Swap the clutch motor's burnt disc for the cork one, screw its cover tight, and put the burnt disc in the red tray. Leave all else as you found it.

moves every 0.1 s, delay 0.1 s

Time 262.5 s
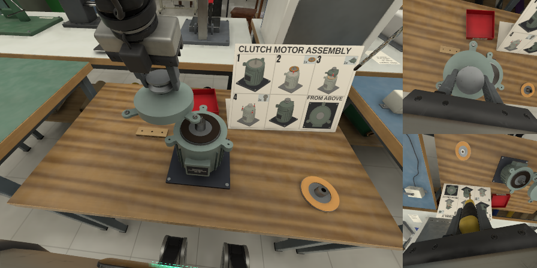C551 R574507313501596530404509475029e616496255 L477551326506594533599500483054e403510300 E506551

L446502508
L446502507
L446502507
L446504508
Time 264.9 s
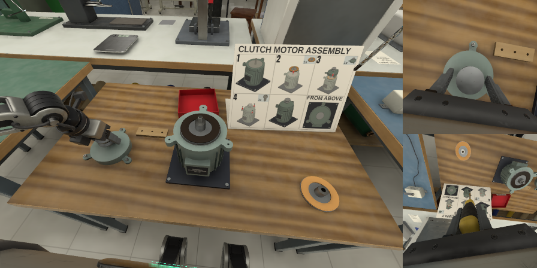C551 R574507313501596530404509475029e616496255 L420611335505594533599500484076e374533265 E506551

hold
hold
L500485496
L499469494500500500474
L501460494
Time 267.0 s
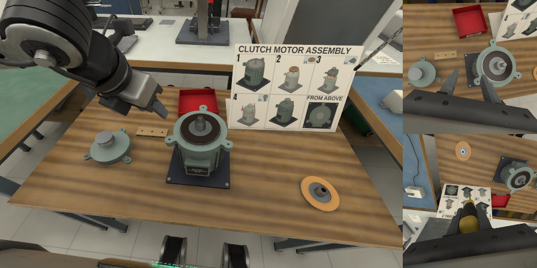C551 R574507313501596530404509475029e616496255 L476564320521589541589500455050e391520292 E506551

L548504491504509498500e538497530
L538503493503507498500e531495521
L525501496502505498500
L512500498501503499500
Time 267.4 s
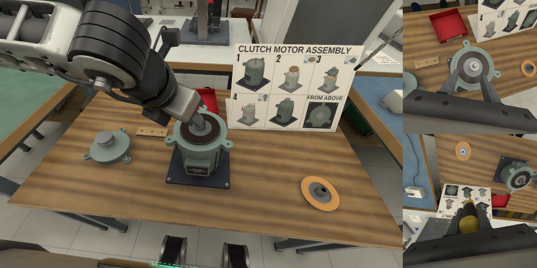C551 R574507313501596530404509475029e616496255 L494566316528586543583500445050e407518305 E506551

hold
hold
hold
hold
L502508504
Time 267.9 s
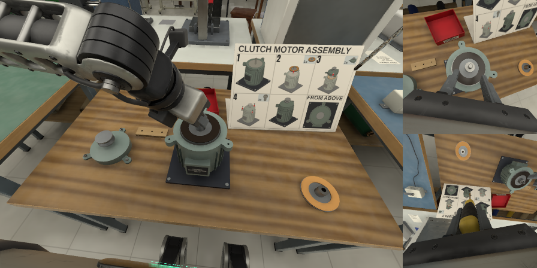C551 R574507313501596530404509475029e616496255 L496566316529586543582500443050e409518306 E506551

L504516508
L506520510
L506519510
L505517508
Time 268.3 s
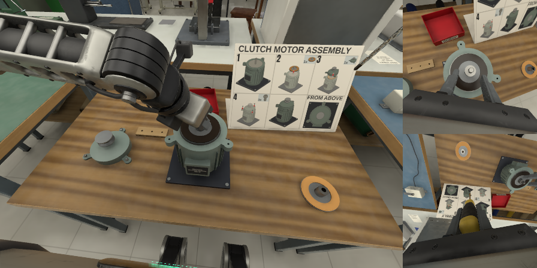C551 R574507313501596530404509475029e616496255 L498572319529586542583500444050e411521307 E506551

L504513506
L503509504
L502505503
hold
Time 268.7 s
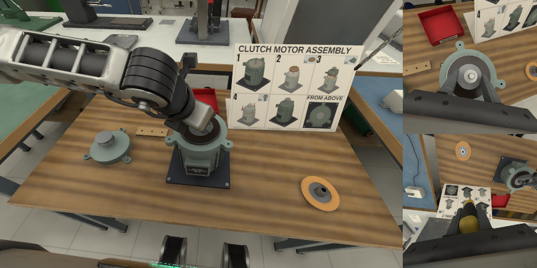C551 R574507313501596530404509475029e616496255 L500577322529586543582500443050e412525308 E506551

L500501501
L500500500500500500460
L500500500500500500460
L500500500500500500460
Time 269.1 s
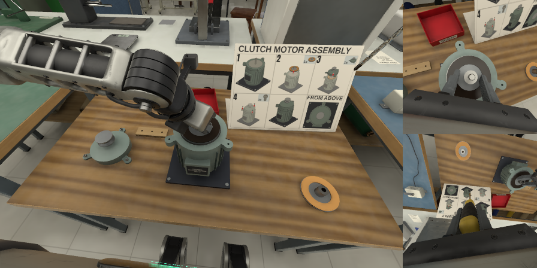C551 R574507313501596530404509475029e616496255 L500578322529586542582500443029e413526308 E506551

L500500501500500500490
L500500501500500500490
L500500501501500500490
hold
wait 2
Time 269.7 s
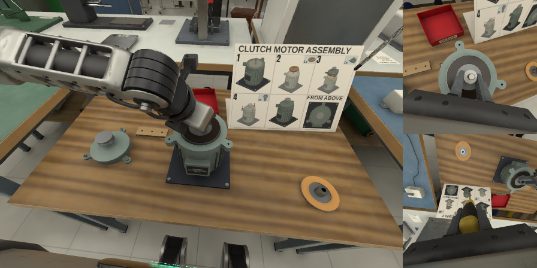C551 R574507313501596530404509475029e616496255 L500578322529586542582500443026e413526308 E506551

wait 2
L500490501
L500478501
L500465502e499477497
L500460506500499500500
